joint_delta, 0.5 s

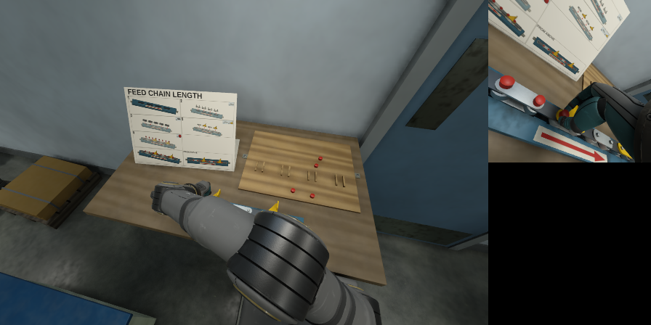R joints -89 29 -21 101 -34 54 106, 298 381 920, 0 1 -100, 97 -26 0, 4, tips 13 28 104, 13 52 105, 5 38 53. Torso joints 536. Base. Head 13 50. Camera 14 177 1503, 62 14 -77, 23 -97 0

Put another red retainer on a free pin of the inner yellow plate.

R501499500501500499499504t500498500i500503501m500500500
